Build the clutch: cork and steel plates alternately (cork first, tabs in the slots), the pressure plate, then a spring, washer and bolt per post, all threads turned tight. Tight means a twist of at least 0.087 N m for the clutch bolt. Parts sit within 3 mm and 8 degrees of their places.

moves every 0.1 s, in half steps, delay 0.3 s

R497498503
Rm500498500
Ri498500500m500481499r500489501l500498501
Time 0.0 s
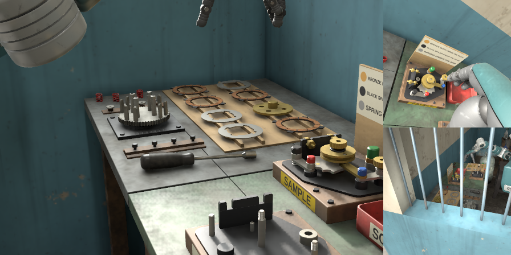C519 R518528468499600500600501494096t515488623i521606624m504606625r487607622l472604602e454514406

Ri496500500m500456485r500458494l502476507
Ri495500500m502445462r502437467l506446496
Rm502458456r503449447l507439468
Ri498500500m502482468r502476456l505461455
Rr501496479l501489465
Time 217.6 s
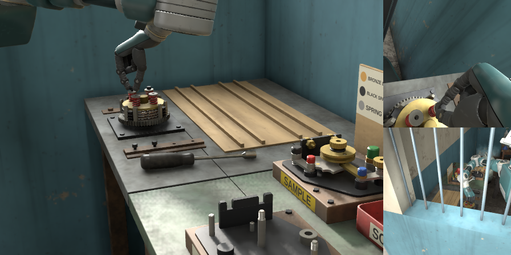C519 R463577561495600503412495547002t516535625i516559625m507545563r490543555l478542550e497520473

Rt500498500m500499504r500499504l500499503
Rt499499500
Ri499500500m499499508r500498507l501498506
R490498504m499500505r500499504l500499503
R478498506r500500502l501498503
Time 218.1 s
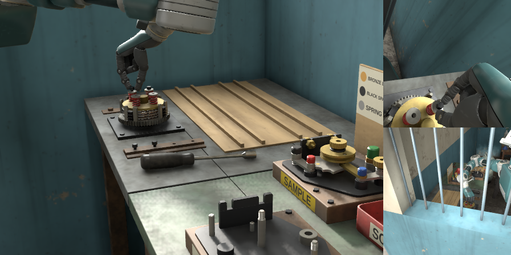C519 R463577562495600503412495547004t516534625i516560625m507544565r490542557l478541552e497520473

R476500500m500500502r500500502l501499503
R484500482m500500502
R497500473t502506498m500500502r500500502
R516500475t503507498m500500502r500500502
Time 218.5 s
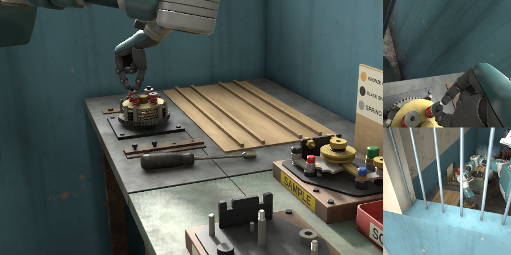C519 R461577562496600503412495547008t514529625i516560625m506544570r490541562l478539557e498520474

R527502494m500500502l500500501
R526502514t500500501
R511500528t500499501
R498500537
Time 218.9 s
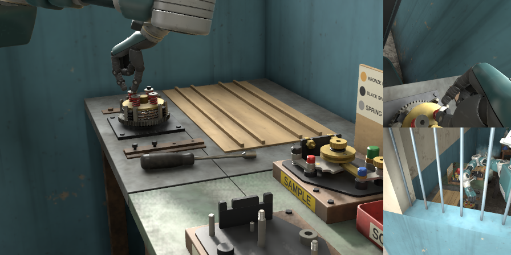C519 R463577558496600503412495547003t515534624i516560625m506543573r490541565l479539559e495520469

R482500524
R469498504
R470496484
R485498471
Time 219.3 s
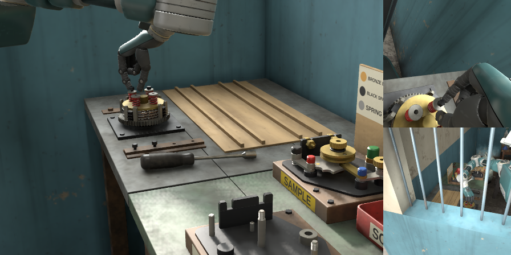C519 R464577563495600502412495547004t515534625i515561625m506544574r490541566l479539559e498521474

R503502470e486490467
R521502481t506505499
R528500502t502502499
R522500521t500501500
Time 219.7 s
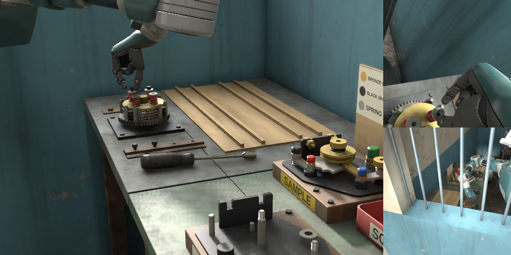C519 R460577559495600503412495547007t513530625i516560625m506544574r490541566l479539560e496520470

R507500532t499500500i500499500
R491498535i500496499
R475498517i500495499
R466498495i500498500
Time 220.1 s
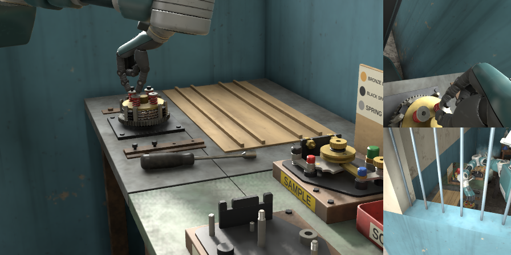C519 R464577560495600502412494546006t516534624i515565626m506544574r490541566l479539560e497520472

R474498477i499500500
R493500468i500501500
R510502472t506504500
R525502489t505505499
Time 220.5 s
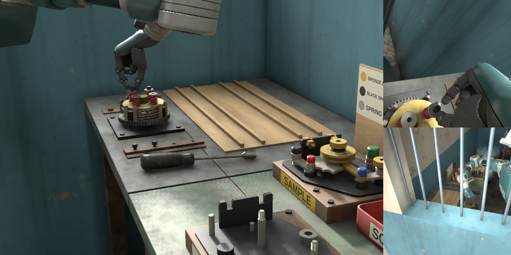C519 R461577562496600503412495547007t511530625i516560626m506544574r490541566l479539560e497520473

R526500509t501501500
R516500526e512496522
R501498534t499499500
R484498530i499494499
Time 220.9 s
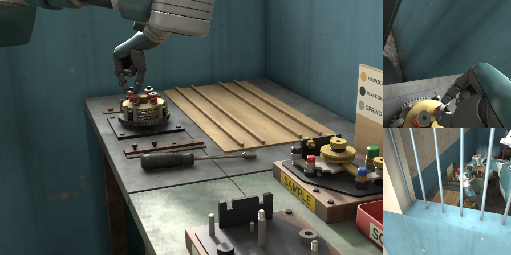C519 R463577558495600502412494547004t516534624i516562626m506544574r490541566l479539560e496520469

R468498510i500496499
R467498487i500499500
R482498474
R502500469
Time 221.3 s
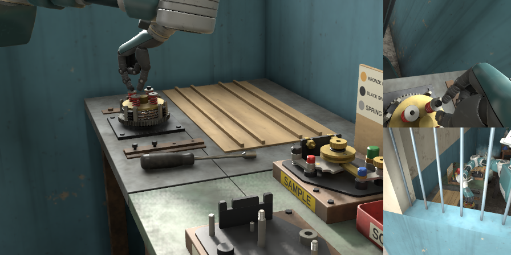C519 R463577563495600502412495547004t515533624i515560626m506544574r490541566l479539560e498520475

R517502477t507506500
R530502497t503503500
R523502517t500501500
R510500532
